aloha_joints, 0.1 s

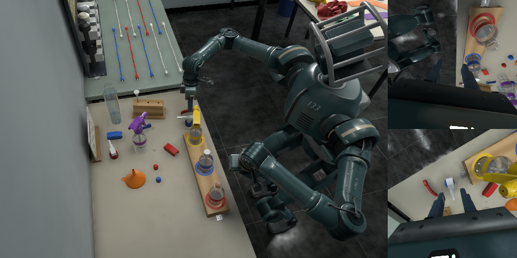R joints 89 53 -82 96 -85 89 59, 492 -242 121, 4 16 -99, 26 95 16, 38. L joints 96 52 -81 105 -66 89 -49, 420 160 192, -10 -34 -93, 96 -27 0, 45. Torso joints 275. Base. Camera 773 631 1087, -21 -59 -78, -96 28 4
[1.683, 0.900, -1.406, 1.838, -1.153, 1.558, -0.851, 0.41, 1.557, 0.921, -1.438, 1.677, -1.479, 1.558, 1.026, 0.34, 0.275, 0.000, 0.000, 0.000]

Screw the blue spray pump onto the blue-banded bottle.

[1.683, 0.900, -1.406, 1.839, -1.153, 1.558, -0.851, 0.41, 1.504, 0.942, -1.458, 1.712, -1.523, 1.501, 1.035, 0.34, 0.275, 0.000, 0.000, 0.000]
